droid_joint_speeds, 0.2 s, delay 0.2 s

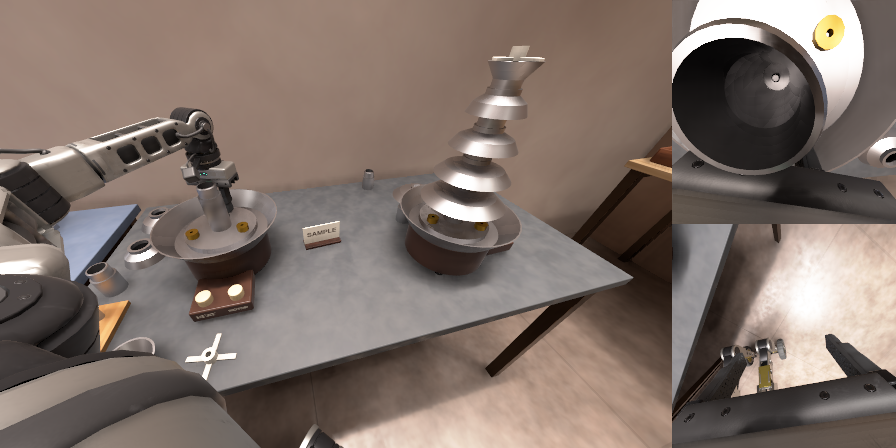R joints 128 66 -111 109 -71 98 -138, 388 -309 254, 0 0 -100, 0 -100 0, 110. L joints 64 83 -58 78 -94 95 -162, 385 566 134, 0 0 -100, -41 91 0, 24. Torso joints 300. Base. Head 31 38. Camera 114 45 466, 67 41 -61, 52 -85 0

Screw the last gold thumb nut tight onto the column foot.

[0.00, 0.00, 0.00, -0.01, 0.00, 0.00, -0.01, 0.00, 0.01, -0.02, 0.00, -0.01, -0.05, 0.02, -0.01, 0.63, 0.000, 0.000, 0.000, 0.00, 0.00, 0.00]
